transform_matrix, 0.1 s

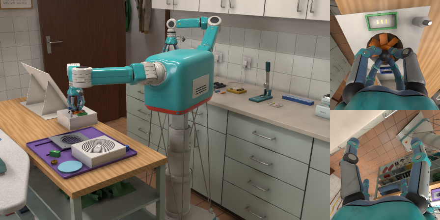R 326 -420 288, 0 0 -100, 0 100 0, 126, tips 0 -73 123, 72 0 123, 0 72 123, -72 0 123. L 451 374 91, -1 0 -100, -38 93 1, 24, tips 0 19 123, 19 0 124, 0 -18 124, -17 0 124. Base. Camera -953 1677 710, 51 -80 -32, -84 -54 1
right matrix: -1.000 -0.002 -0.002 0.326 -0.002 1.000 0.002 -0.420 0.002 0.002 -1.000 0.288; gripper: 0.126; thumb: 0.000 -0.073 0.123; index: 0.072 0.000 0.123; middle: 0.000 0.072 0.123; ring: -0.072 0.000 0.123
left matrix: -0.926 -0.378 -0.007 0.451 -0.378 0.926 0.004 0.374 0.005 0.007 -1.000 0.091; gripper: 0.024; thumb: 0.000 0.019 0.123; index: 0.019 0.000 0.124; middle: 0.000 -0.018 0.124; ring: -0.017 0.000 0.124
base: 0.000 0.000 0.000

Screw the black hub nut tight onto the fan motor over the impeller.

left matrix: -0.996 0.084 -0.005 0.451 0.084 0.996 0.007 0.374 0.005 0.007 -1.000 0.089; gripper: 0.006; thumb: 0.000 0.009 0.119; index: 0.008 0.000 0.118; middle: 0.000 -0.007 0.118; ring: -0.006 0.000 0.118
base: 0.000 0.000 0.001
